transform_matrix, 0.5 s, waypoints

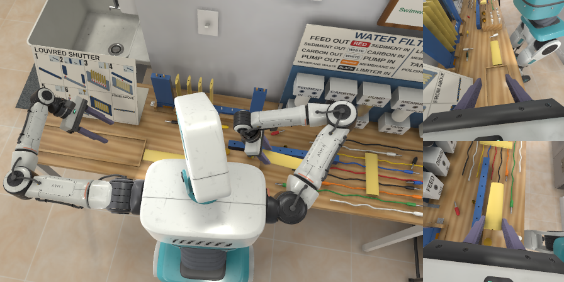R 313 -219 885, -5 -44 -89, -99 11 0, 49. L 358 405 913, -6 -66 -75, -100 9 0, 70. Base. Camera -210 -33 2106, 42 2 -91, 7 -100 0
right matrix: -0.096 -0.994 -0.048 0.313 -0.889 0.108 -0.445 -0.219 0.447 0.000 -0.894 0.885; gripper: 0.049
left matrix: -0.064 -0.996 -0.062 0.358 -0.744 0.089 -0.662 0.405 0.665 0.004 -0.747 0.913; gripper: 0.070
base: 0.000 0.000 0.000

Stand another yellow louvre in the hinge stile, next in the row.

right matrix: -0.104 -0.995 0.004 0.375 -0.991 0.104 0.082 -0.144 -0.082 0.005 -0.997 0.968; gripper: 0.038
left matrix: -0.064 -0.996 -0.062 0.358 -0.745 0.089 -0.661 0.405 0.664 0.004 -0.748 0.913
